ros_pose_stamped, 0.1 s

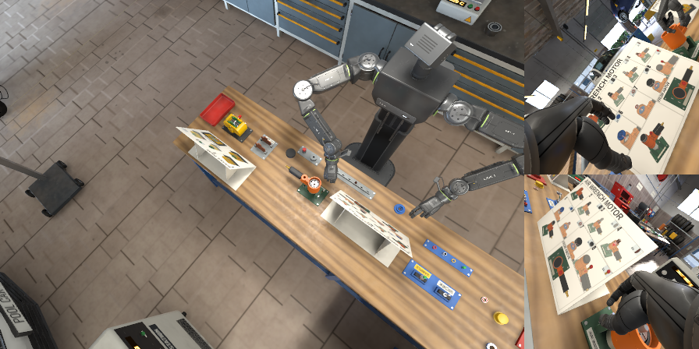R 489 -54 172, -6 8 -100, 85 52 -1, 7, tips 13 25 104, 13 53 105, 5 36 62, -8 34 55, -18 33 50. L 412 347 218, 34 0 -94, -87 37 -31, 58, tips 12 -4 105, 20 -74 106, 5 -75 106, -8 -34 56, -18 -33 50. Base. Camera 996 96 1548, -20 -31 -93, -64 76 -12
right_pose: {position: {x: 0.4890, y: -0.0538, z: 0.1720}, orientation: {x: -0.489, y: -0.871, z: -0.018, w: 0.045}}
right_gripper: {position: 0.0071}
right_thumb: {thumb_x: 0.0127, thumb_y: 0.0252, thumb_z: 0.1044}
right_index: {index_x: 0.0129, index_y: 0.0535, index_z: 0.1052}
right_middle: {middle_x: 0.0048, middle_y: 0.0364, middle_z: 0.0620}
right_ring: {ring_x: -0.0082, ring_y: 0.0340, ring_z: 0.0553}
right_little: {little_x: -0.0175, little_y: 0.0327, little_z: 0.0497}
left_pose: {position: {x: 0.4125, y: 0.3465, z: 0.2181}, orientation: {x: -0.551, y: 0.816, z: -0.095, w: 0.144}}
left_gripper: {position: 0.0580}
left_thumb: {thumb_x: 0.0123, thumb_y: -0.0039, thumb_z: 0.1047}
left_index: {index_x: 0.0200, index_y: -0.0742, index_z: 0.1056}
left_middle: {middle_x: 0.0053, middle_y: -0.0748, middle_z: 0.1055}
left_ring: {ring_x: -0.0084, ring_y: -0.0335, ring_z: 0.0556}
left_little: {little_x: -0.0180, little_y: -0.0332, little_z: 0.0500}
base: {forward: 0.0000, left: 0.0000, turn_left: 0.000}

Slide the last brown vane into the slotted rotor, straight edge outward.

right_pose: {position: {x: 0.4439, y: -0.0112, z: 0.1509}, orientation: {x: -0.574, y: -0.818, z: -0.022, w: 0.027}}
right_gripper: {position: 0.0074}
right_thumb: {thumb_x: 0.0128, thumb_y: 0.0247, thumb_z: 0.1045}
right_index: {index_x: 0.0128, index_y: 0.0534, index_z: 0.1051}
right_middle: {middle_x: 0.0052, middle_y: 0.0365, middle_z: 0.0617}
right_little: {little_x: -0.0172, little_y: 0.0328, little_z: 0.0498}
left_pose: {position: {x: 0.4126, y: 0.3462, z: 0.2181}, orientation: {x: -0.551, y: 0.817, z: -0.095, w: 0.144}}
left_gripper: {position: 0.0581}
left_thumb: {thumb_x: 0.0124, thumb_y: -0.0038, thumb_z: 0.1047}
left_index: {index_x: 0.0200, index_y: -0.0743, index_z: 0.1056}
left_middle: {middle_x: 0.0053, middle_y: -0.0750, middle_z: 0.1056}
left_ring: {ring_x: -0.0085, ring_y: -0.0340, ring_z: 0.0552}
left_little: {little_x: -0.0177, little_y: -0.0329, little_z: 0.0499}
base: {forward: 0.0000, left: -0.0001, turn_left: 0.000}
